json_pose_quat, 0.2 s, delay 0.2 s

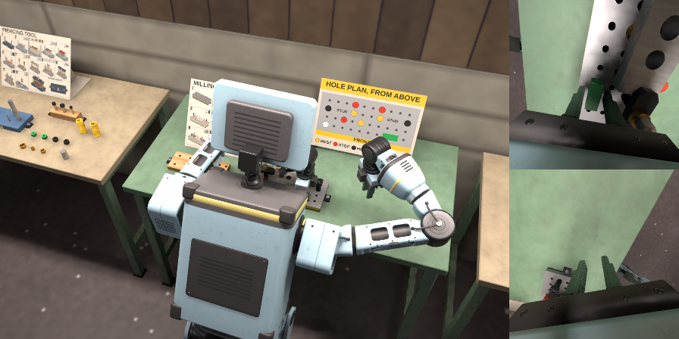R 381 -342 166, 0 0 -100, -84 -55 0, 28. L 396 -108 43, 0 0 -100, 100 1 0, 33. Base. Camera -774 -371 1468, 64 25 -73, 33 -94 -4
{"right": {"position": [0.381, -0.342, 0.166], "rotation": [0.001, 0.880, -0.475, 0.002], "gripper": 0.028}, "left": {"position": [0.396, -0.108, 0.043], "rotation": [0.000, -0.703, -0.712, 0.000], "gripper": 0.033}, "base": [0.000, 0.000, 0.000]}

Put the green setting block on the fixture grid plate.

{"left": {"position": [0.396, -0.108, 0.065]}}
